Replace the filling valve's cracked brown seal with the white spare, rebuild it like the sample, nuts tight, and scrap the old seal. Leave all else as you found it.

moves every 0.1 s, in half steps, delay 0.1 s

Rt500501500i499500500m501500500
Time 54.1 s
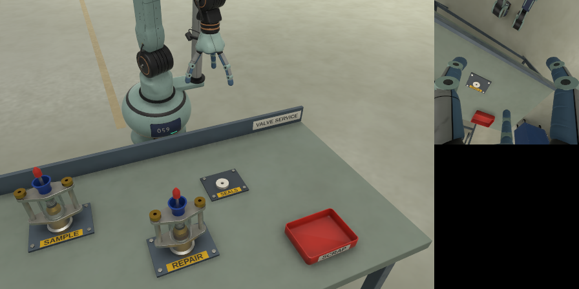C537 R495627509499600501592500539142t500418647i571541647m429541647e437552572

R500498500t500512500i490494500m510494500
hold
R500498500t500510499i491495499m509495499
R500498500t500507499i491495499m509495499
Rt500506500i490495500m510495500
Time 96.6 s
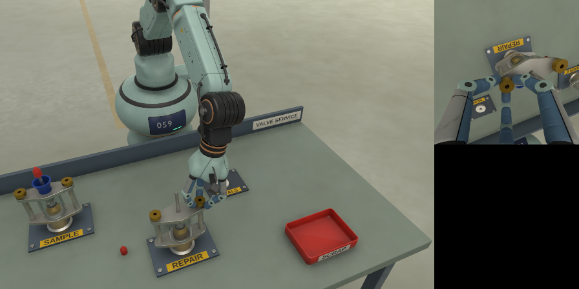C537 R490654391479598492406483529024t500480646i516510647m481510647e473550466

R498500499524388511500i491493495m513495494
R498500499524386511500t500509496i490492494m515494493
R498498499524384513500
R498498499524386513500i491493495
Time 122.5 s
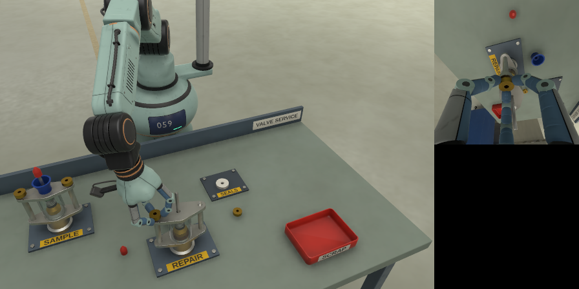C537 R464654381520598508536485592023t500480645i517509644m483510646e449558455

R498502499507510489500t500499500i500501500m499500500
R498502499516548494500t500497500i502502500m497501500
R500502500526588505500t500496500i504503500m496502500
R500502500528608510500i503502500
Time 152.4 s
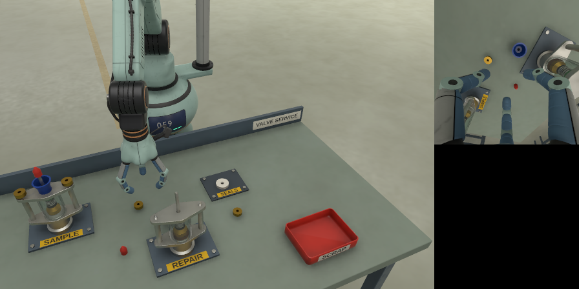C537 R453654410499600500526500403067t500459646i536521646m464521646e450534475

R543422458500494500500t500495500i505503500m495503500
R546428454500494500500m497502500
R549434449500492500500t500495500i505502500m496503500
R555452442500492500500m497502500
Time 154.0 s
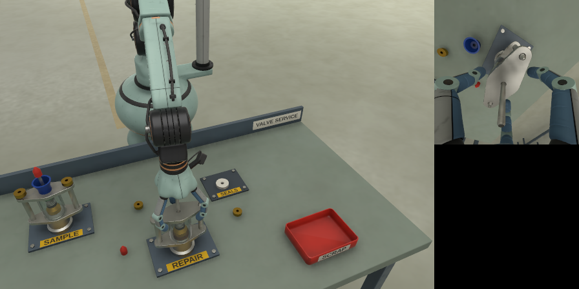C537 R477658384500600500537500407081t500451646i542524646m458524646e462554460

Rt500506500i495497500m505497500
Rt500512500i490494500m511494500
Rt500508500i493496500m506496500
Ri495497499m505497499
Rt500508498i491494497m510494497
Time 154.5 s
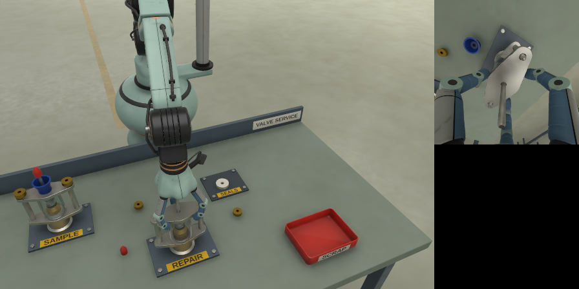C537 R477658385500600500537500407067t500458647i536521647m464521647e462554460

Rt500513497i484490496m516490496
Ri486490496
Rt500516496i486489496m514489496
Rm512489496
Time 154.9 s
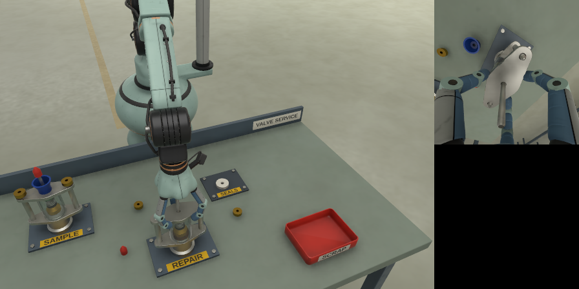C537 R477658384500600500537500407061t500459646i531521646m469520646e462554460

Ri488488496m511488496
hold
R500496500
R500482500i489487496m510487496
R500462500
R500438500
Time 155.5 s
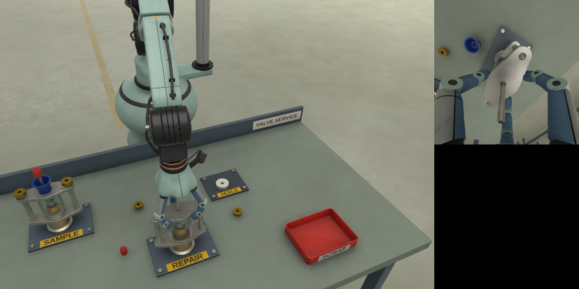C537 R477656384500600500537500407061t500458647i531520646m469519646e462553460

R499424502i490487496
R499418502
R496422507
R484434535i491486496m510487496
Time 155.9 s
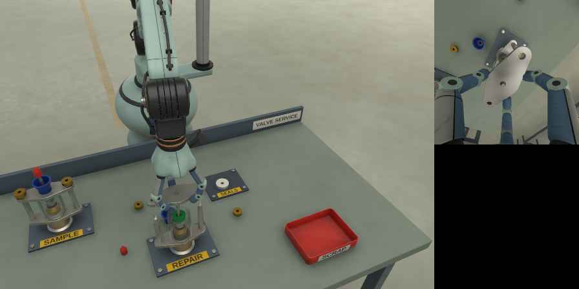C537 R477640384500600499537499407061t500458647i531520646m469519646e461547464

R473456563
R467502574
R468552570m508488496
R476588551
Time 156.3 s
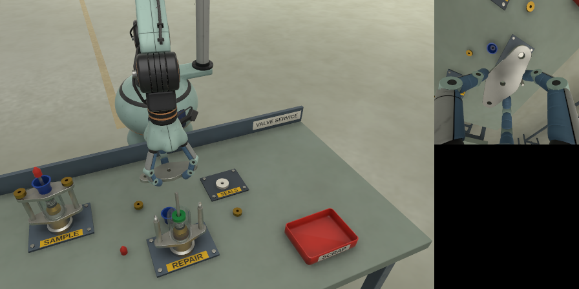C537 R472637397500600499537499407061t500457647i532519646m469518646e458536474

R483602533i491487497
R487608525
R489610524
R490608522t500517496i492487496m507488497
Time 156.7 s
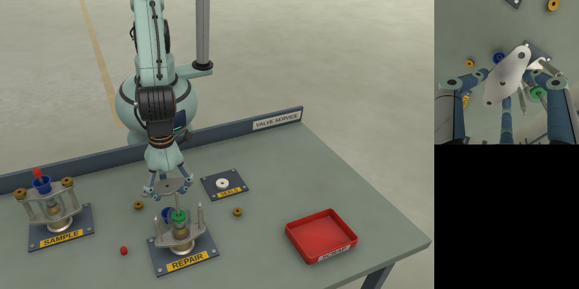C537 R468659405500600499537500407062t500457647i532519646m469518646e457538471

R493604519
R494590513
R498566506
R499532504i493487497m506488497
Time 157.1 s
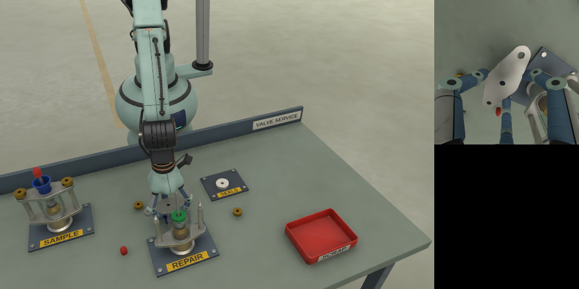C537 R466681408500600500537500407062t500457647i532518646m469518646e458548463

R499510502
hold
hold
R500498500
R500502500
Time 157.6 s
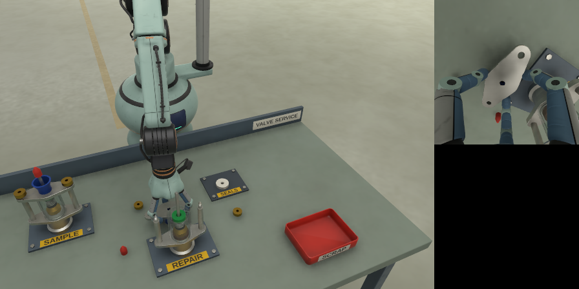C537 R466684409500600499537500407062t500457647i532518646m469517646e459551461

R500506500
R500508500
R500508500
R500498500
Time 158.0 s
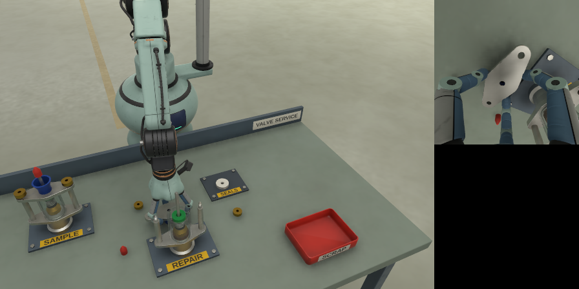C537 R466685409500600499537500407062t500456647i532518646m469517646e459552460

hold
R500498500
hold
hold
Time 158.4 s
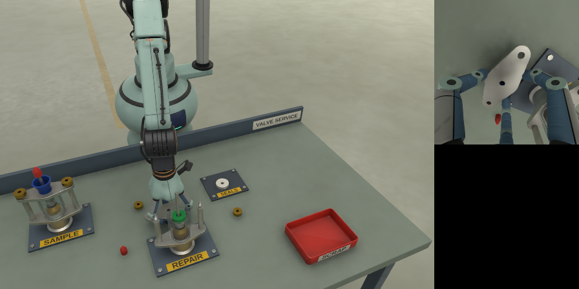C537 R466685409500600500537500407062t500456647i532518646m468517646e459552460

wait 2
R499500502t500513498i493492498m506493498
Rt500505499i498497499m502497499
Rt500499500i501500500m499500500
Rt500497500i503501500m497501500
Rt500495500i505502500m495502500
Rt500495500i509504500m491505500
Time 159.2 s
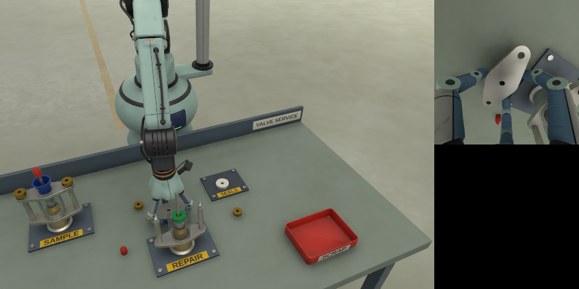C537 R466685409500600500537500407067t500454647i534520646m467519646e459552460

Rt500498500i507504500
Rt500502500i504503500m496503500
Ri501501500
hold
hold
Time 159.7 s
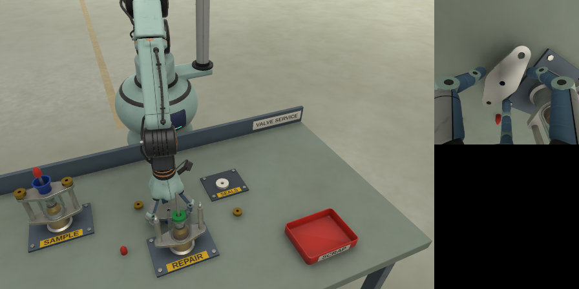C537 R466685409500600500537500407078t500452647i541523646m460523646e459552460

R500480500
R501458498t500501500i499499500m501499500
R501434498t500505500i494497500m506497500
R504416495t500501500i499500500m500500501
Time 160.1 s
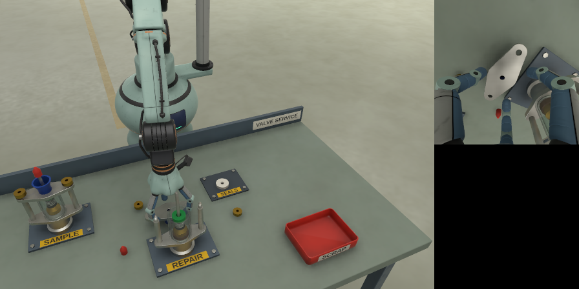C537 R466679409500600499537500407077t500453647i540523646m460523646e458549462

R505404489m500500501
R509404484t500499500i501501500
R510404480502500499500
R511404476t500501500i499499500m502499499
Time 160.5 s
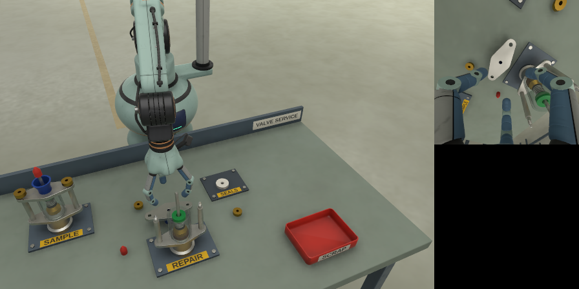C537 R468658406500600499537499407075t500454647i539523646m461522647e457539470

R511406476i500499500m501500500
R514410473i499499500m501500500
R520420456t500501500
R527442439
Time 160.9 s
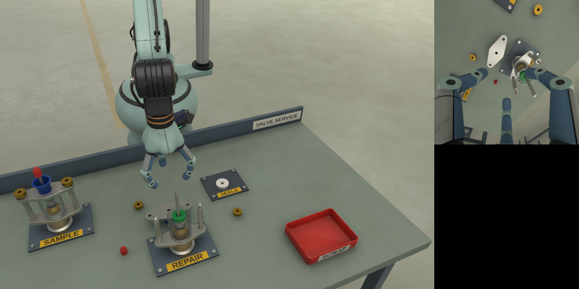C537 R470638400500600500537500407073t500455647i538522646m462522647e457534475

R530488434
R527530439t500501500i499499500m501499500
R517560461i499500500m500499500
R506574485
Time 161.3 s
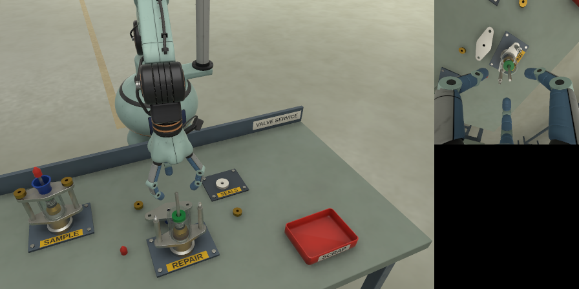C537 R476638386500600501537501407072t500456647i538522646m462522647e459543467

R501578498
R500574500
R500562500
R500550500
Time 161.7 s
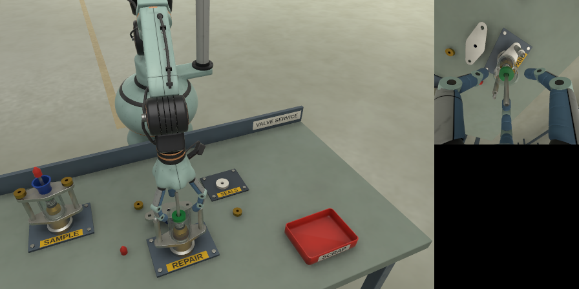C537 R476654386500600501537500407071t500456647i537522646m462521647e461550462

R500536500
R499526502
R500512500
hold
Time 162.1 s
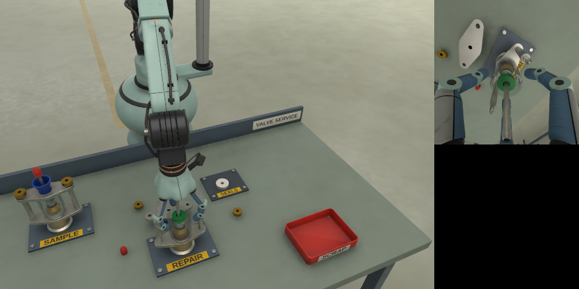C537 R476661386500600500537500407071t500456647i537522646m462521647e461554459

hold
Rt500506500i495497500m506497500
Rt500512500i490494500m511494500
Rt500506500i496497500m504498500
Rt500505499i494496499m506497499
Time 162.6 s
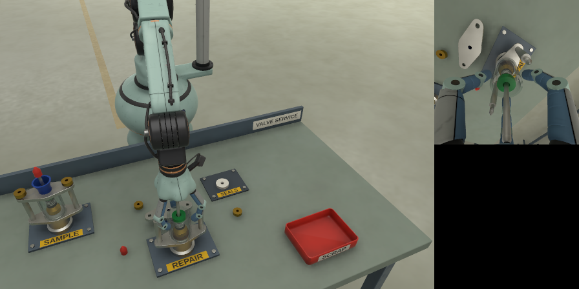C537 R476661386500600500537500407057t500464647i532519647m469518647e461554459

Rt500507498i490494497m509495497
Rt500509497i488493496m512493496
Ri489494497
hold
Rm510495497
hold
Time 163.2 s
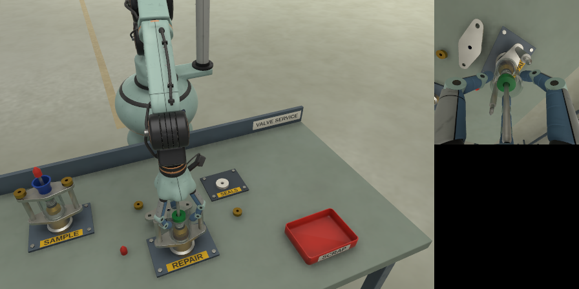C537 R476661386500600500537500407053t500466646i530518646m470517646e461554459

Ri490493497
R500494500
R500470500
R500442500
R499416502
R499402502
